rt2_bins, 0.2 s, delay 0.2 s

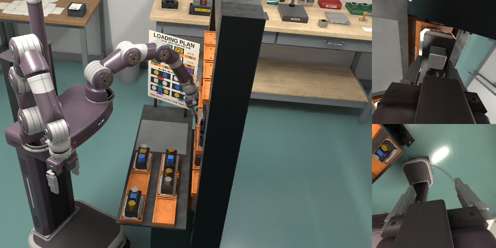R 275 -289 360, 0 1 -100, -1 -100 -1, 94. L 370 653 113, 38 18 -91, 82 38 42, 56. Base. Camera 1048 -1012 1399, -33 72 -60, 88 46 7

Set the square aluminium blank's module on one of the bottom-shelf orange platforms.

0 128 128 128 128 128 128 0 131 129 123 128 128 128 114 128 128 128
